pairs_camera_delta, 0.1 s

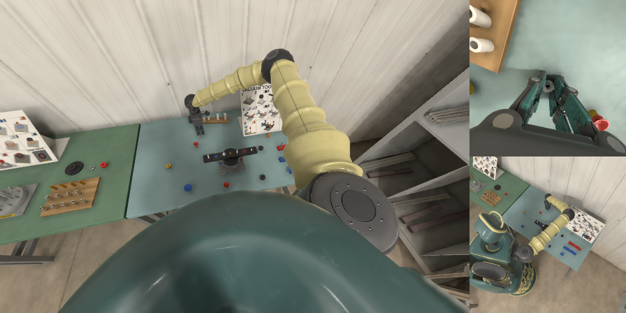R -231 -170 1050, 0 55 84, 21 82 -53, 18. Base. Head -33 57. Camera 803, 0 -55 -84

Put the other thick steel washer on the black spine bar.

position x=+8 y=-5 z=-22 grip=-18 | base forward=+0 left=+0 turn_left=+0.0 | head pan=+0.1 tilt=+0.0
